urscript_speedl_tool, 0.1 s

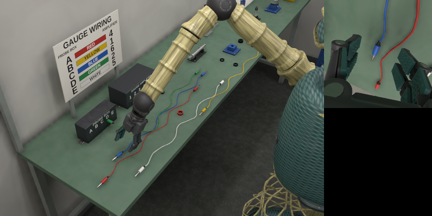R -159 1152 1108, -36 93 -6, 77 26 -59, 67. Base. Camera 1226, 0 65 76, 100 0 0

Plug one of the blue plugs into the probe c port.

speedl(in_tool([-0.023, -0.024, 0.072, -0.52, 0.59, 0.15]), a=5)
rq_move(174)
set_base([0.000, 0.000, 0.00])
